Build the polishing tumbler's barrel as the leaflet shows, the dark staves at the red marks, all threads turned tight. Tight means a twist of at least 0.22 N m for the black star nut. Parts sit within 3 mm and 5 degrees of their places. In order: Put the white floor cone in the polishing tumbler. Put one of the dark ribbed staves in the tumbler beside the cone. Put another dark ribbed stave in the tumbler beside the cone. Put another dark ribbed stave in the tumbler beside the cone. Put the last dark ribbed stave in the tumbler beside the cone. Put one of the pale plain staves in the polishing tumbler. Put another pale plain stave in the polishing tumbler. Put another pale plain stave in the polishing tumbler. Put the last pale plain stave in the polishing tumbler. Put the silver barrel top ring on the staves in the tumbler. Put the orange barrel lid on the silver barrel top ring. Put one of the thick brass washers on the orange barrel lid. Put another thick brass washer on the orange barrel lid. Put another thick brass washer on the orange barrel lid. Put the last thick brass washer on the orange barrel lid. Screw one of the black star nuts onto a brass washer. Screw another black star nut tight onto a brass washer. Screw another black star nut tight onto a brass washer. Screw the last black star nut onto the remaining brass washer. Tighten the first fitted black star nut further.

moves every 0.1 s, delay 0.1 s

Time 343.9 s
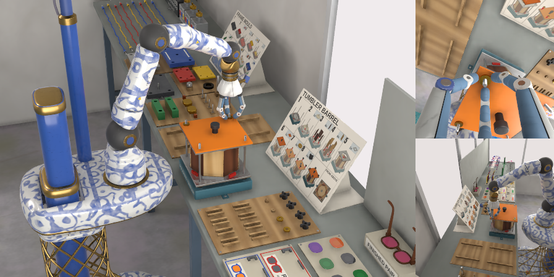C532 R524781751500600499528499404028t500478646i520511647m482511646e463688708

Ri501501500
hold
Rm499500501
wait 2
R500493500
R500485500
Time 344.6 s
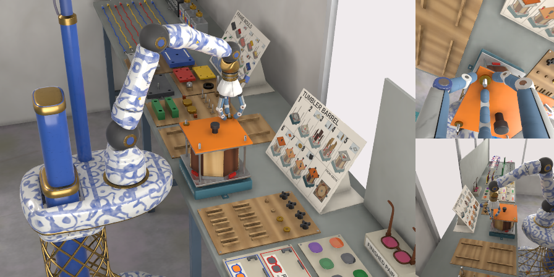C532 R524781751500600499528499404033t500475646i521512647m479513647e463688708

R500473498
R502463496
R506459487
R511464475
